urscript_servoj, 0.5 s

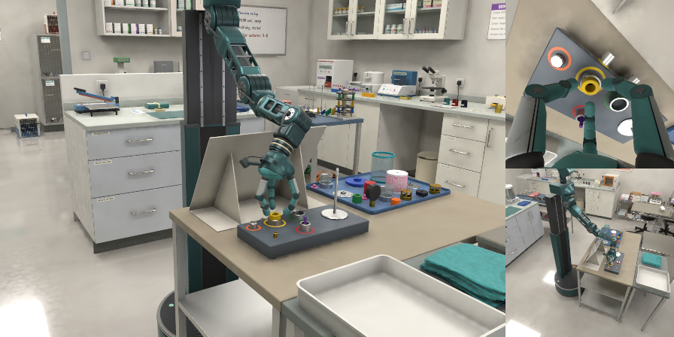R joints -8 45 38 -40 -76 -97, 626 3 83, 0 0 -100, -38 93 0, 43, tips 0 -30 152, 26 15 152, -26 15 153. Torso joints 809. Base. Camera 1700 -431 508, -91 31 -26, 32 95 1
servoj([-0.1315, 0.7888, 0.6701, -0.6961, -1.3199, -1.6978])
rq_move(180)
set_thumb([0.000, -0.030, 0.152])
set_index([0.026, 0.015, 0.152])
set_middle([-0.026, 0.015, 0.153])
set_torso([0.809])
set_base([0.000, 0.000, 0.0000])

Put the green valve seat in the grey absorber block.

servoj([-0.1488, 0.7713, 1.0909, -0.6687, -1.6384, -1.9551])
rq_move(179)
set_index([0.027, 0.015, 0.152])
set_middle([-0.027, 0.015, 0.153])
set_base([0.000, 0.000, -0.0002])
